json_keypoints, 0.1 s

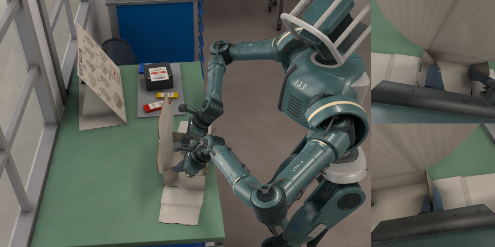R 490 -95 870, 54 -7 -84, -12 -99 1, 2. L 513 90 919, 56 -32 -77, -29 -94 18, 0. Base. Camera 500 1214 2044, -1 -77 -64, -100 5 -3
{"right": {"points": [425.1, -86.4, 970.2, 491.8, -84.0, 869.8, 489.1, -106.0, 869.9]}, "left": {"points": [446.2, 128.4, 1010.8, 510.0, 80.8, 920.4, 515.9, 99.6, 916.9]}, "base": [0.0, 0.0, 0.000]}

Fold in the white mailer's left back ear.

{"right": {"points": [426.1, -85.6, 964.5, 490.1, -85.4, 862.6, 487.8, -105.3, 863.0]}, "left": {"points": [438.8, 156.7, 1034.0, 501.3, 108.2, 943.2, 507.4, 127.3, 939.4]}, "base": [-0.1, 0.0, 0.000]}
